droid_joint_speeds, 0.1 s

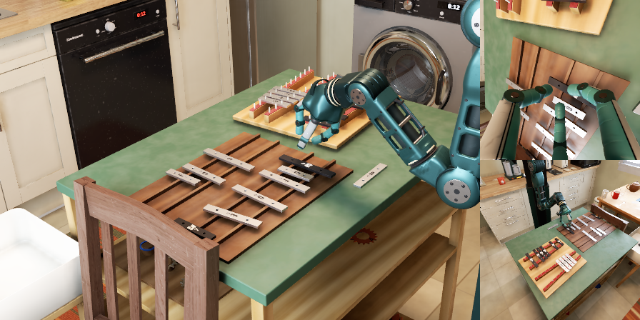R joints -33 -2 138 -19 -70 -161, 437 171 89, 44 16 -88, -87 -15 -47, 30, tips 0 -23 152, 20 12 153, -21 12 153. Torso joints 646. Base. Camera -758 879 802, 80 -36 -48, -43 -90 -5

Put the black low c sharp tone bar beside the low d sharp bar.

[-0.05, -0.12, -0.13, 0.09, 0.15, -0.12, 0.79, 0.000, 0.000, 0.000, 0.000, 0.000, 0.000, 0.000, 0.000, 0.000, 0.000, 0.000, 0.000, 0.00]
